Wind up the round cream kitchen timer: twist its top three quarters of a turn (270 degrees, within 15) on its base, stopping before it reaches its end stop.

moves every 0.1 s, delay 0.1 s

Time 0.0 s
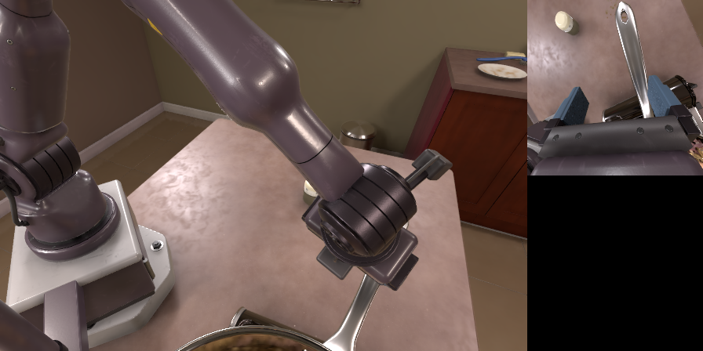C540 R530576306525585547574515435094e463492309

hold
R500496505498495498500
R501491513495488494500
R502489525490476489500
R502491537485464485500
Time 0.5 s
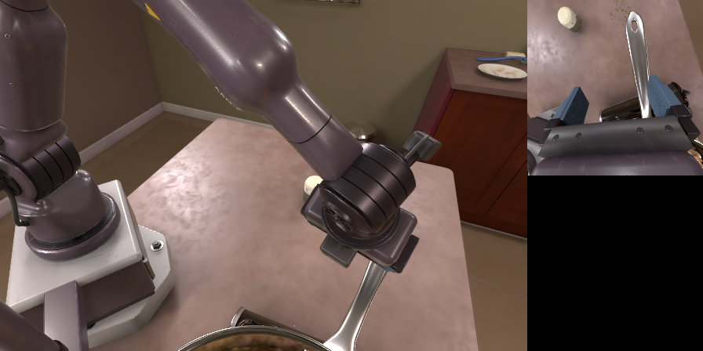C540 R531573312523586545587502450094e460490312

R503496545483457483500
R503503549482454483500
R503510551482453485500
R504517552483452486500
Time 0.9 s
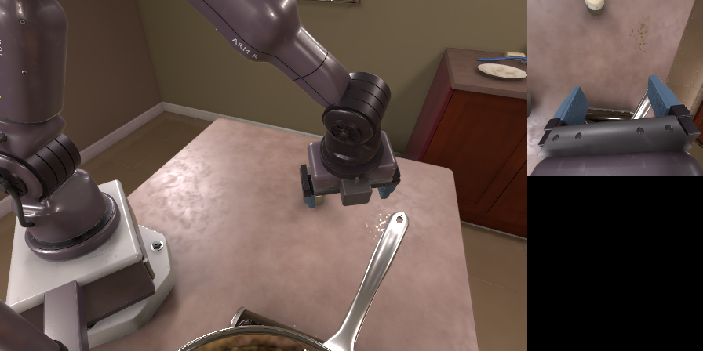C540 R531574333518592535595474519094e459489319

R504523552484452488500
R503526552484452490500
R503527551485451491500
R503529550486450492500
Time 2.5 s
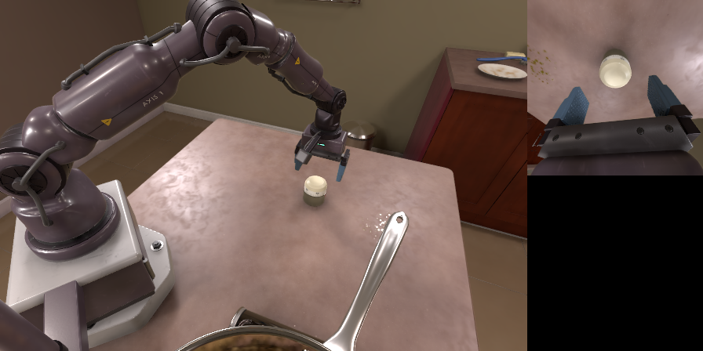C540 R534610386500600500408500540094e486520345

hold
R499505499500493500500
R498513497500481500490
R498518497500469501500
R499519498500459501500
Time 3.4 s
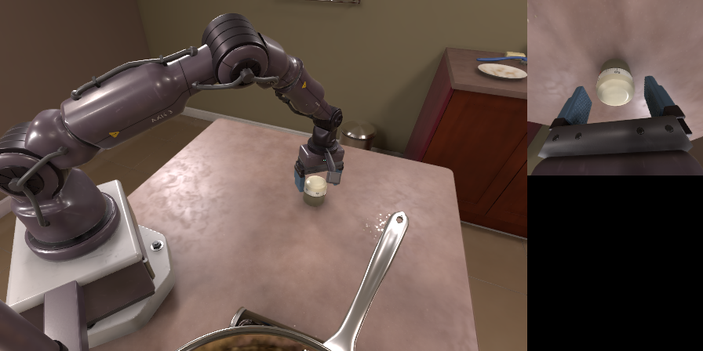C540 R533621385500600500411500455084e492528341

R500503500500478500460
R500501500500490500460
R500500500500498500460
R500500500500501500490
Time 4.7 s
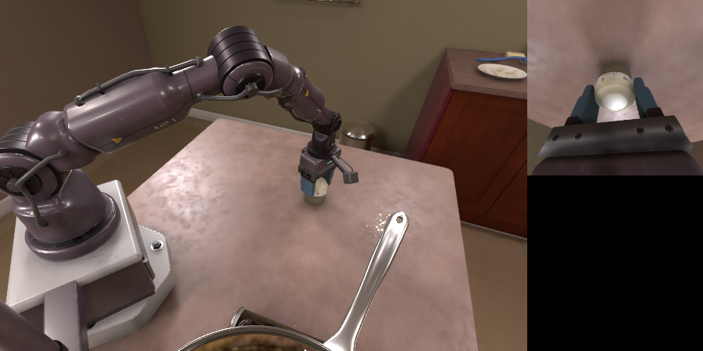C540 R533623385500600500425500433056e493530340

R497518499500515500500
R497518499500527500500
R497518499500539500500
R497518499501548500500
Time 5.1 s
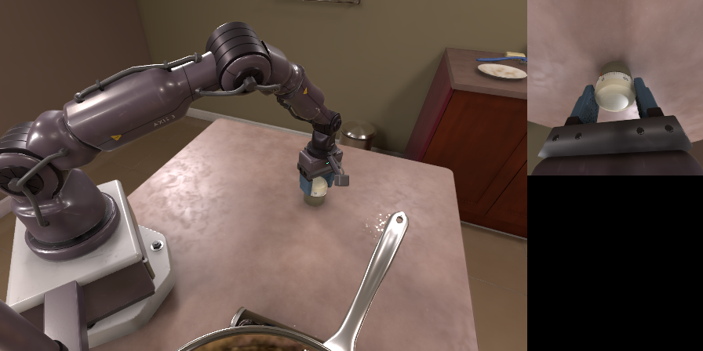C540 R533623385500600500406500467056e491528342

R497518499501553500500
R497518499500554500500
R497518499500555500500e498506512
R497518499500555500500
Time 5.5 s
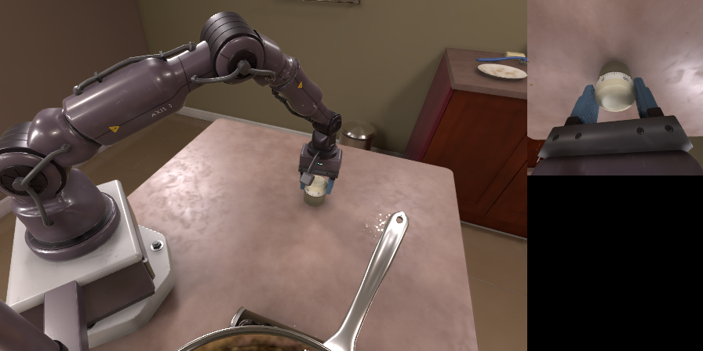C540 R533623385500600500411500545056e489526347

R497518499500555500500
R496518499500555500500
R496518499500555500500
R496518499500555501500
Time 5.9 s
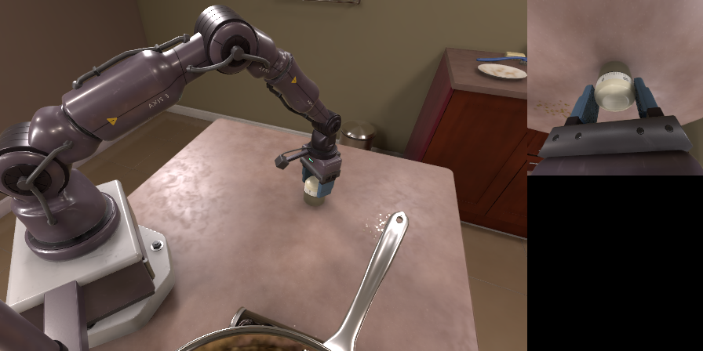C540 R533623385501600500472500596056e486525352

R496518499500556501500
R496518499500555501500
R496518499500555501500
R496518499501555501500
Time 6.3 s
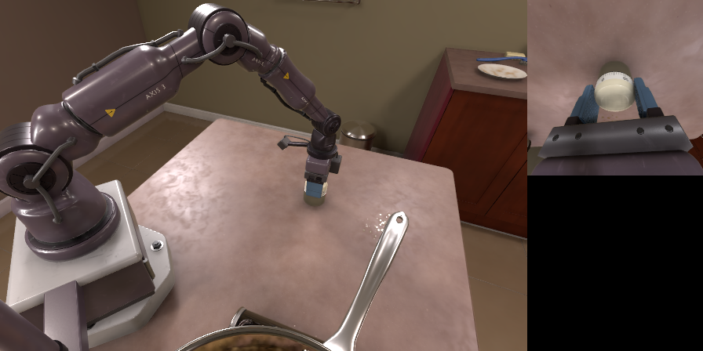C540 R533623384501600500551500586056e482525359

R496518499501555501500
R496518499501555501500
R496517499501556500500
R496517499500556500500
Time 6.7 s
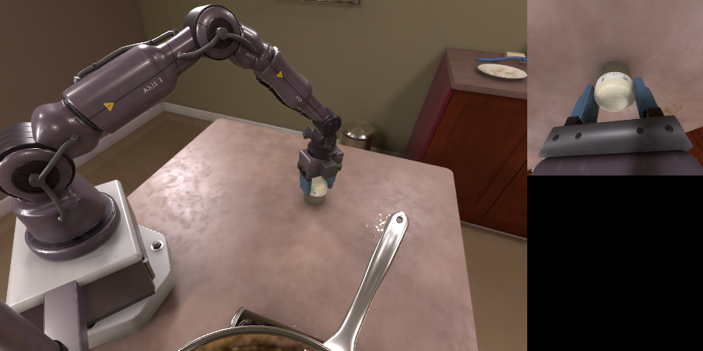C540 R533623384500600500598500520056e479526364

R496517499500555500500
R496517499500555500500
R496517499500553500500
R497517499500542500500
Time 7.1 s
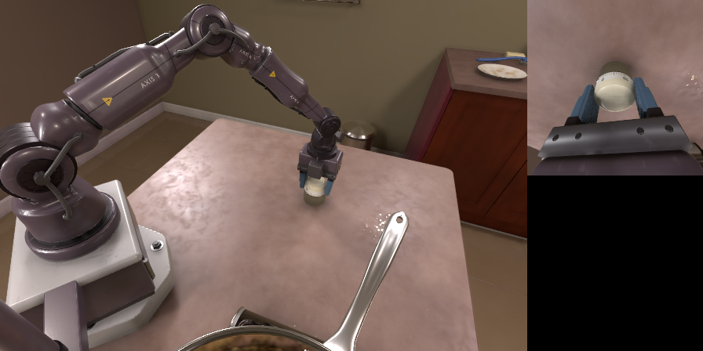C540 R533623384500600500582500443056e476528369

R497517499500528501500
R497517499500514501500
R497517499499505500500
hold
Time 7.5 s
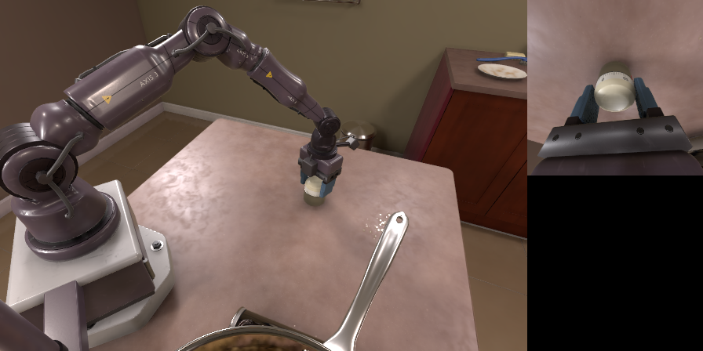C540 R533623385500600500565500424056e475529371

hold
R498509499
R499501500500500501520
R499500500
hold
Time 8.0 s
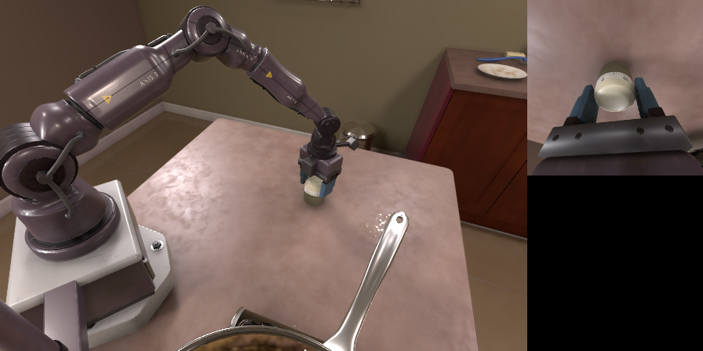C540 R533623385499600500565501424076e475529371

R500499500
R500497500500500500518
R500488500
R500478499
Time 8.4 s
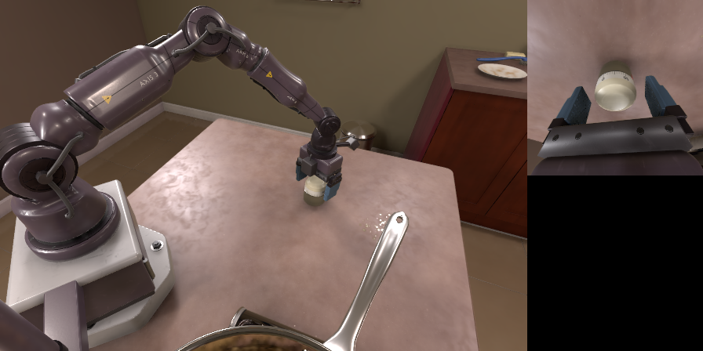C540 R533622385499600500565501424094e474527370

R497467498
R494460497
R491461495
R489468494
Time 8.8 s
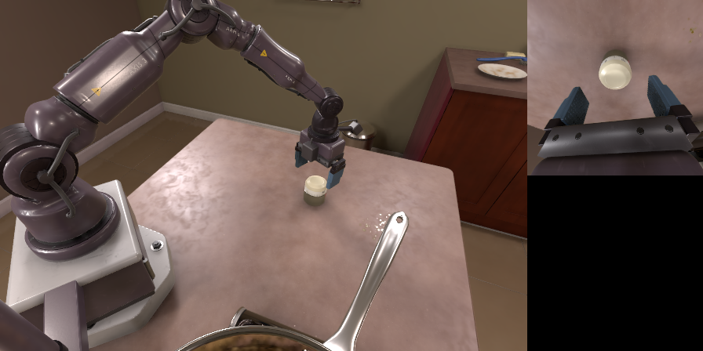C540 R531607384500600501565501424094e469516368

R493482496499500500500
R497494499
hold
hold
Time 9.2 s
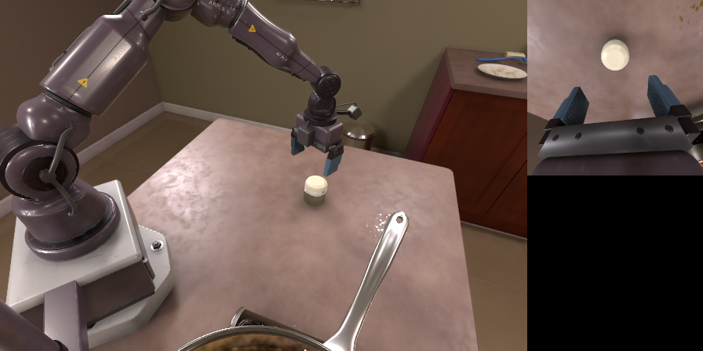C540 R528600382500600500565500424094e466512367

hold
hold
hold
hold
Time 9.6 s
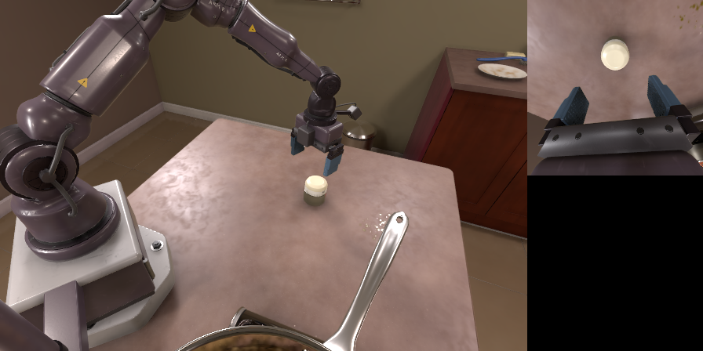C540 R529600382500600500565500424094e466513367

hold
hold
hold
hold
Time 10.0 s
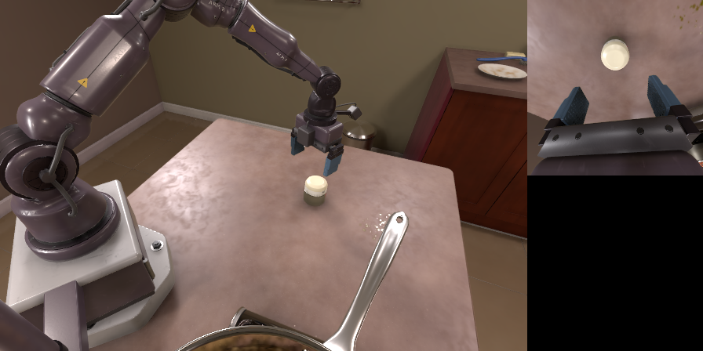C540 R529600382500600500565500424094e466513367

done
